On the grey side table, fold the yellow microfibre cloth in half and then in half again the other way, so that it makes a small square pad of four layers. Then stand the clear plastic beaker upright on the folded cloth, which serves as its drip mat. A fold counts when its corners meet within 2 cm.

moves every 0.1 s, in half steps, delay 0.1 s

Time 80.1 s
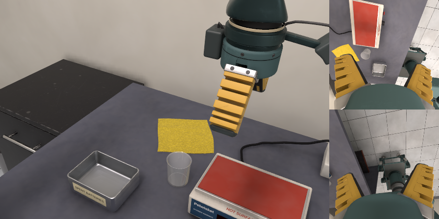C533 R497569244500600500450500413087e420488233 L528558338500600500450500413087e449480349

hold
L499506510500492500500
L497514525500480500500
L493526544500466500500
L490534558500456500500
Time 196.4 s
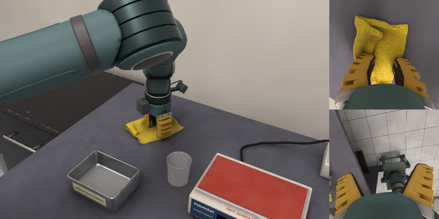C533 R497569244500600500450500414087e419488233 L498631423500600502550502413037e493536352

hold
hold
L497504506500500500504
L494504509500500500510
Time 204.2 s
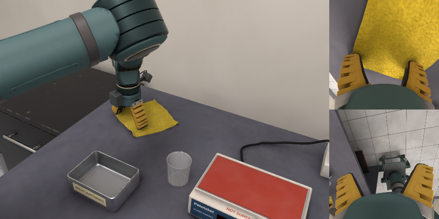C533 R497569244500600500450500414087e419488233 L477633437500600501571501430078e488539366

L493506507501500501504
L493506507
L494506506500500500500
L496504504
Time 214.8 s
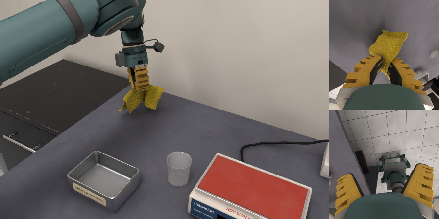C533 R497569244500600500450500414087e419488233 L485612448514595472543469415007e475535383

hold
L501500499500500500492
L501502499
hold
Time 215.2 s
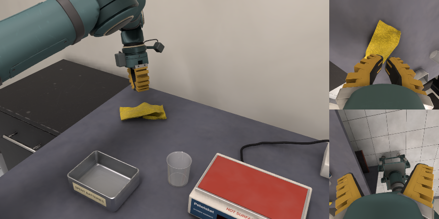C533 R497569244500600500450500414087e419488233 L485612448514595472543469415007e475535383

hold
hold
hold
hold
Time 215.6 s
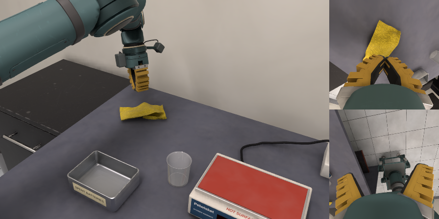C533 R497569244500600500450500414087e419488233 L485612448514595472543469415000e475535383

hold
L496498496506504503515
L491494492511508506534
L487490487516510504500
L487490487517510506540
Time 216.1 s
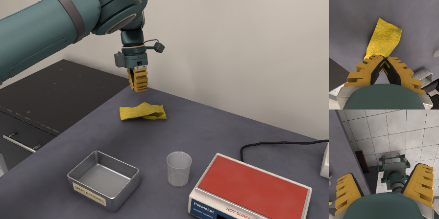C533 R497569244500600500450500414087e419488233 L484612447511597477540474412000e477533381

L486490486518512507540
L489490486518512507540
L487490487518512507532
L486490486517512508531
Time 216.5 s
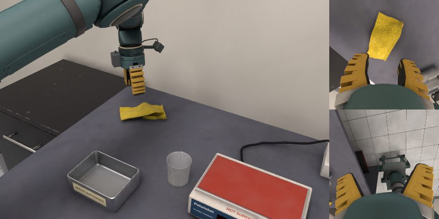C533 R497569244500600500450500414087e419488233 L481609444505599490533489406071e480526371

L487492487516510507500
L490492490514508506500
L494496494510506504500
hold
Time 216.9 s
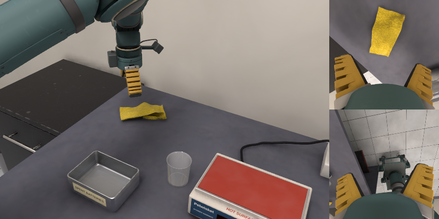C533 R497569244500600500450500414087e419488233 L479608441501600499527499404087e482523366

hold
L513516496496504499484
L525534491493508499461
L537548491490514499500
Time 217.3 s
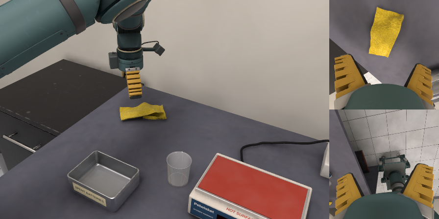C533 R497569244500600500450500414087e419488233 L481611441501600498524498403087e483525366

L541556490490516499460
L538554490490514499460
L530550490492510497465
L516542496
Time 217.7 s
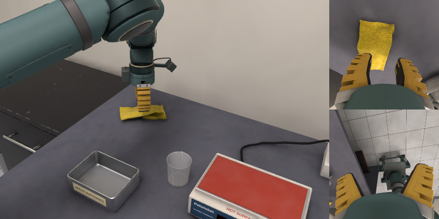C533 R497569244500600500450500414087e419488233 L489622439501600491514491401036e485533369

L506536500499502499500
L500534500
L501532499
L500520500
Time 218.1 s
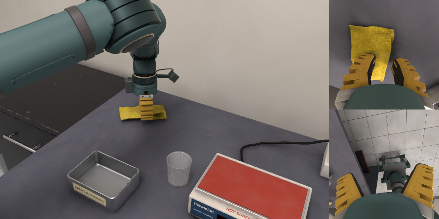C533 R497569244500600500450500414087e419488233 L489630438501599490513490401035e485538371

hold
L500504500
hold
hold
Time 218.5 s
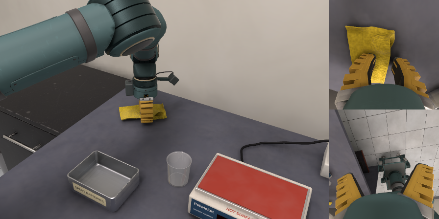C533 R497569244500600500450500414087e419488233 L489630439501600490513490401035e485539371

L499486499
L500468500
L500458506500504500500
L500460508500512500506
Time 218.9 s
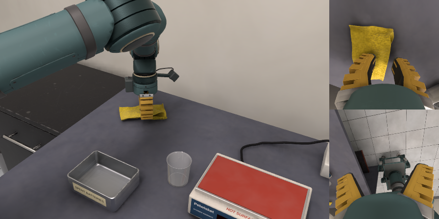C533 R497569244500600500450500414087e419488233 L489625439501600490512490401035e485535370

L500470511501528499500
L500480514501542499513
L499484521503550497500
L499486524503556497505
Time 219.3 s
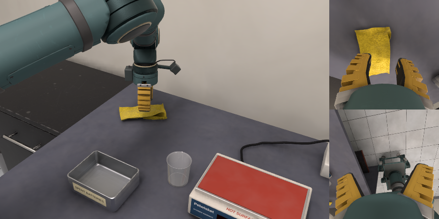C533 R497569244500600500450500414087e419488233 L489620442500600492485492401050e483533371

L497488525503556497500
L499488524504556499506
L497486525504558499500
L499486524503556497506
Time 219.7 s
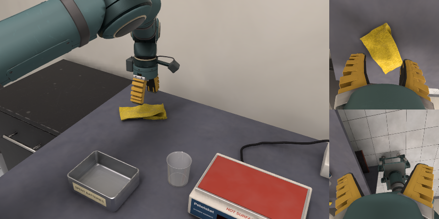C533 R497569244500600500450500414087e419488233 L489617447498600494446494416063e481532375

L499486524503556497500
L497488525503558497506
L499488524503558497500
L499488524503554497506
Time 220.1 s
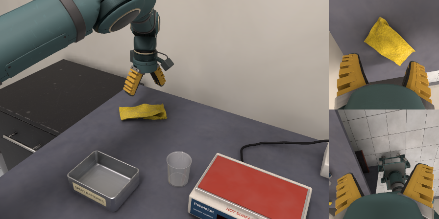C533 R497569244500600500450500414087e419488233 L488615453499600497417497445077e478531378

L499486524503554497500
L499488524503552497503
L499490521504544499500
L500494514503532500500
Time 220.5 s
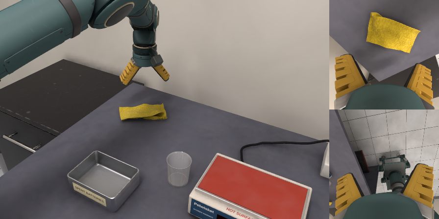C533 R497569244500600500450500414087e419488233 L488612457499600499402499478087e475530381

L500496506501516499500
hold
L500500500
hold
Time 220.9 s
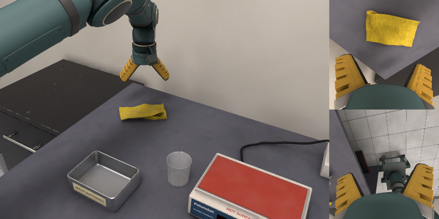C533 R497569244500600500450500414087e419488233 L488611458500600500401500485087e475530382

L500502500500498500497
L499504499500490500500
L500506497500478500491
L500508494501464499500
